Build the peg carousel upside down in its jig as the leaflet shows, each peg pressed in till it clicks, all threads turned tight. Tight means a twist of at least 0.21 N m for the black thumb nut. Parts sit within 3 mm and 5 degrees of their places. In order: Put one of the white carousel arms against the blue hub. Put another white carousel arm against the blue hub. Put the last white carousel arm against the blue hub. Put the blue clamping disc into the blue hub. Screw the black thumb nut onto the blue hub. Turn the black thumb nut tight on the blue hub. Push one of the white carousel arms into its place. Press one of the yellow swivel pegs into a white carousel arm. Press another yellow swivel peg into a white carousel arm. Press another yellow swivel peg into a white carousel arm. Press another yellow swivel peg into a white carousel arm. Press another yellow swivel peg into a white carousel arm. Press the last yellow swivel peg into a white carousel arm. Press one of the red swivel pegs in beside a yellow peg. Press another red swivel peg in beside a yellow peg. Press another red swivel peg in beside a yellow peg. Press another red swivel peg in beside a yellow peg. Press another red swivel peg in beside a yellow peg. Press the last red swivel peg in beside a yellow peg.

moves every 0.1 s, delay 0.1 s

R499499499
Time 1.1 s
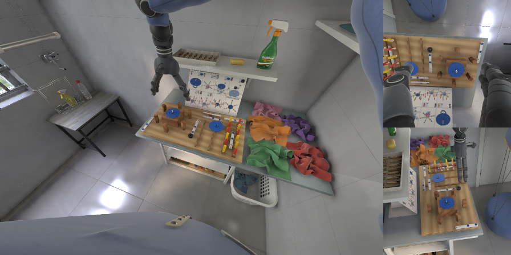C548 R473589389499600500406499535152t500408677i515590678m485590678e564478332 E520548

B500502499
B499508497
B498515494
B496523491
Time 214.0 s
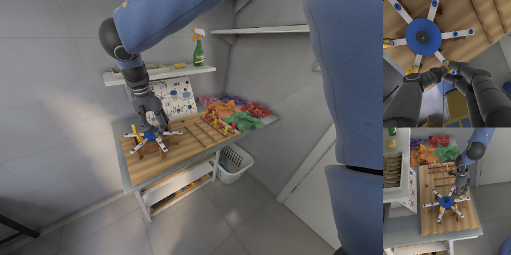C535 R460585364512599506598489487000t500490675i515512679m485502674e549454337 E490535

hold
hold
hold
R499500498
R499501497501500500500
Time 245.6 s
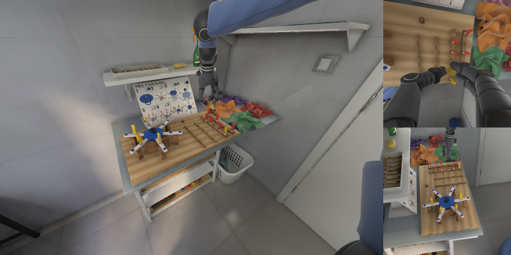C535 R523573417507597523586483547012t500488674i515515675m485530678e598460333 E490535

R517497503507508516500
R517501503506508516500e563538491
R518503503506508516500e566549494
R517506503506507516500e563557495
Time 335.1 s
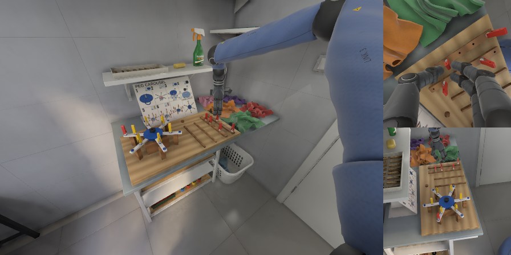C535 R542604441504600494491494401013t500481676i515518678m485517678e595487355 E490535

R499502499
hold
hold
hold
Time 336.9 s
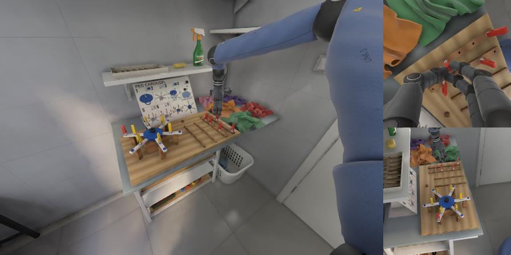C535 R541603441503600494491494401000t500492675i515514678m485503675e595486355 E490535

R477456480500497499500t500514493
R467456472500496499500
R458465466499495499500
R452474462499494499500
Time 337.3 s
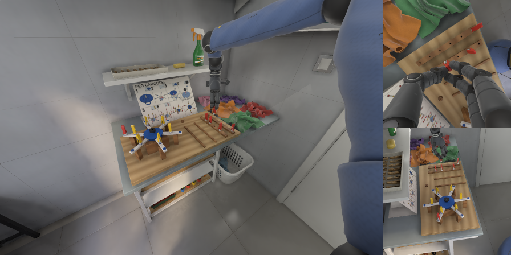C535 R532587434504600495494495400000t500492675i515514678m485503675e592476349 E490535

R449482460498494499500e479486495
R448483459498494500500e478486495
R449485459499494500500e478488496
R449485458499494500500
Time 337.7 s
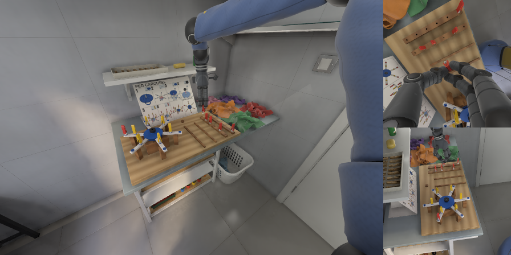C535 R509577416506600494504494400000t500492675i515514678m485503675e582467345 E490535

R448485458499494500500e471485494
R448485458498494500500e465478487
R448485458498493500500e464481488
R448485458499493500500e467488492
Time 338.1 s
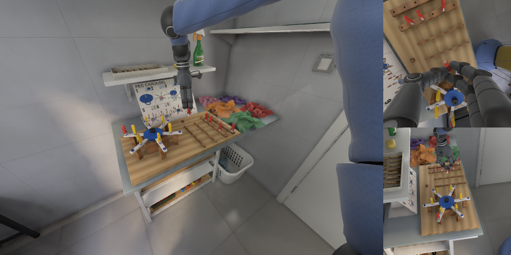C535 R490572401507600494512493401000t500492675i515514678m485503675e572461342 E490535

R448488459499494500500e468493496
R448491459499494500500e467495498
R448495458498494500500e466497499
R448498458498494500500e464499499
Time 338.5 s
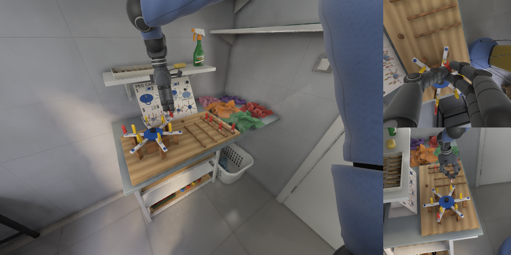C535 R469567384509599494521492403000t500492675i515514678m485503675e558455338 E490535

R448500458498494500500t500514494i500480491
R448502458499494500500
R453510462499494500500
R459518467499495500500
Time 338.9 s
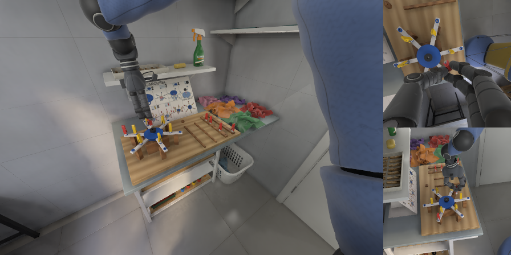C535 R447567366510599493530490405000t500491675i515514678m485503675e542455337 E490535

R469526475499496501500e474515510
R478529482499497501500e482516512
R485527488e487516512
R489523491
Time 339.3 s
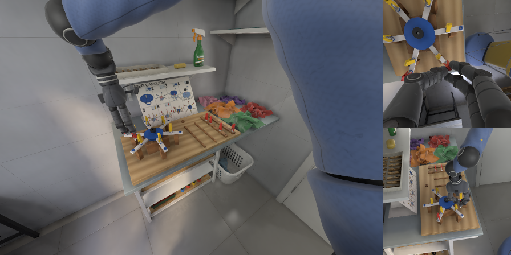C535 R434577356511599493536489407000t500491676i515514678m485503675e530460339 E490535

R493515493500499501500
R496509495
R498504497
hold
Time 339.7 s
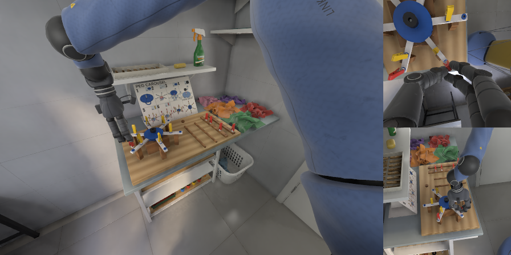C535 R431584353511599493537489408000t500491676i515514678m485503675e527464342 E490535

hold
hold
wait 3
R500500499
hold
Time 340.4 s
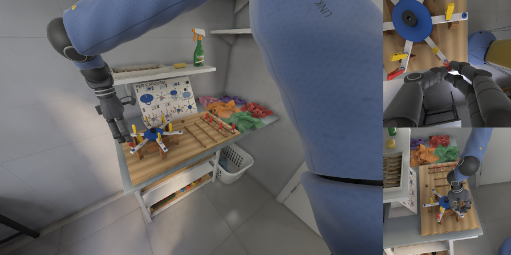C535 R430585353510599493537489408000t500491676i515514678m485503675e527464343 E490535

hold
R499499499
Ri500479490m500493497
hold
R498500498500498499500
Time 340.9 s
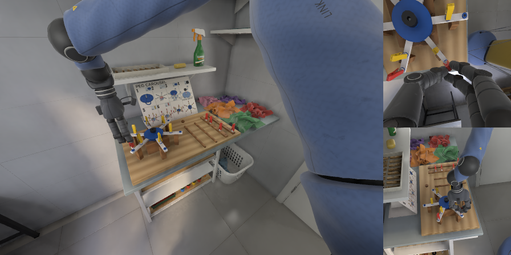C535 R431585353510599493537489408000t500491676i515513678m485503675e527464343 E490535

R497501497500497499500
R497501497501498499500
R499501498501499499500
R500501499
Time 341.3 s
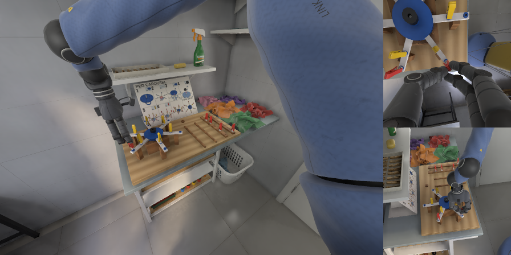C535 R430586352512599493539489409000t500491676i515513678m485502675e525464342 E490535

R500502499500500499500
R499503499
R499504498
R500506499
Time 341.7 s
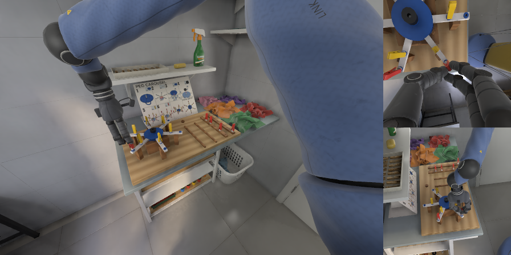C535 R430587352513599493539489409000t500491676i515513678m485502675e524464342 E490535

R500507499
R500508499
R500509499
R500509499
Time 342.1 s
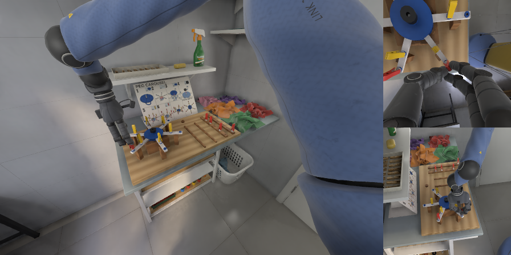C535 R430589353513599494539489409000t500491675i515513678m485502675e523465343 E490535

hold
R500506498t500513495
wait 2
R500503499t500507497i500488495m500496498
R499500499t500501500i500499500m500499500
R499500499t500499500i500501500m500501500
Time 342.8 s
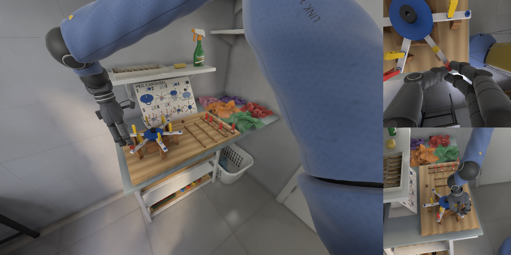C535 R430589353513599494539489409000t500491676i515514678m485503675e523466343 E490535

Rt500497500i500502500m500503500
Rt500496500i500503500m500504500
R500499498t500493500i500505500m500508501
R500492499t500492501i500505500m500509502
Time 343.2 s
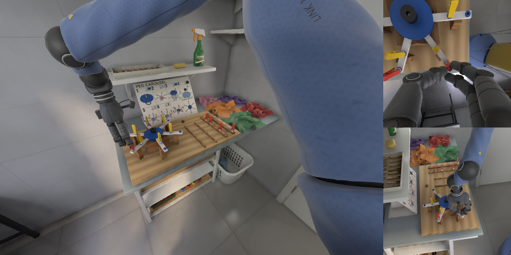C535 R430589353513599494539489409000t500489676i515517678m485505675e523466343 E490535

R501484499m500509502
R507473502501501500500i500499500m500506502
R516467506501502500500i500497500m500504501
R534474514500504500500e534486495
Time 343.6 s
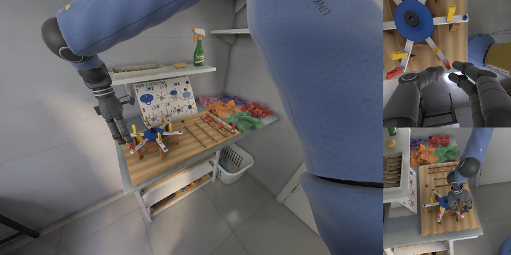C535 R431583353513599494539489409013t500482676i515521678m485515677e526462341 E490535

R551487522500506501500m500502500e548492503
R559497526501507501500e555498507
R561499527501507500500e555501506
R560502525501507500500e553504505
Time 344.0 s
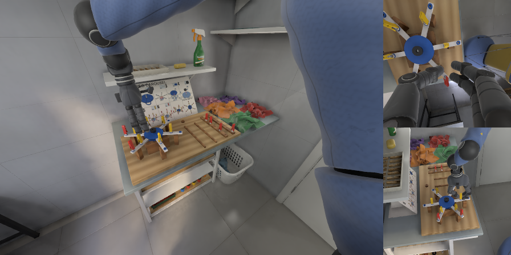C535 R450576362511599494532491406014t500481677i515518678m485517678e545458341 E490535

R559504525501507500500e552505504
R560508526501507500500e551508504
R558511525501506500500e548510503
R558513525501507500500e547512502
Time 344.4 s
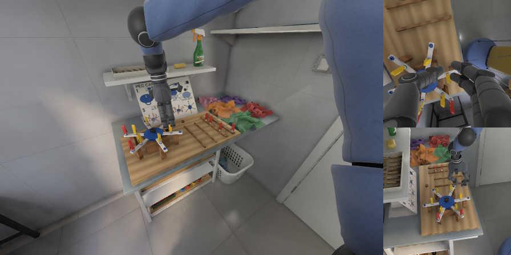C535 R476579373509599494522492403014t500481677i515518678m485517678e568460342 E490535

R558513525501507500500e546513500
R559513526501507500500e545514499
R559513526501507500500e544514498
R558513525501506500500e542515497
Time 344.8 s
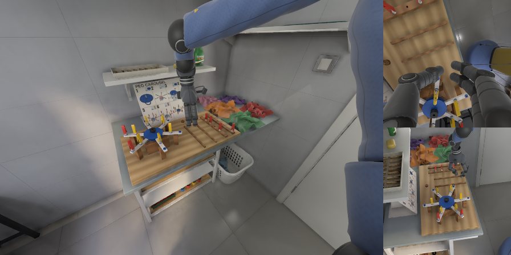C535 R501585384507600493512493401014t500481677i515518678m485517678e589465342 E490535

R558513525501506500500e540515495
R559512525501507500500e539516494
R558512525501507500500e536516494
R556512524502506499500
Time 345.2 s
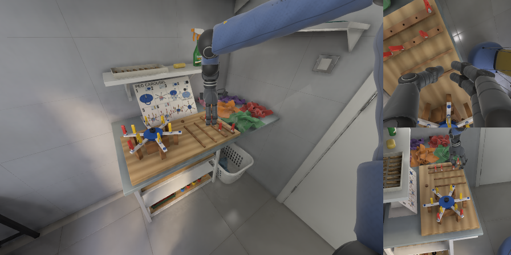C535 R526591395505600493503493400014t500481677i515518678m485517678e607471339 E490535

R551511522501506499500
R544509519501505500500
R538508517501505500500e519511497
R529506513501504499500
